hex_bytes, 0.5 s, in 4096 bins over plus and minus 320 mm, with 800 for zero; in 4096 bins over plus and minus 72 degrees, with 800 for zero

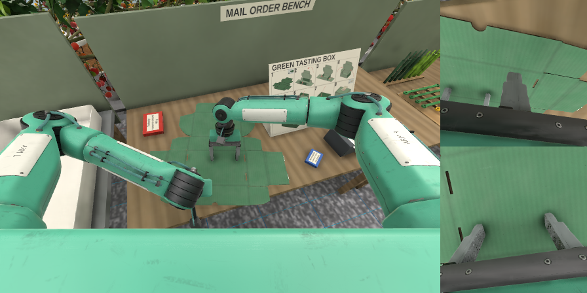R 18 621 378, 0 95 -32, -100 0 -1, 90. L -79 577 231, 0 92 38, -100 0 -1, 0. Base. Head 0 55. Camera 638, 0 82 57, 100 0 0

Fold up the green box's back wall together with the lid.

8468057908007BE8032E971597E6E08E990C980FED800800800800800
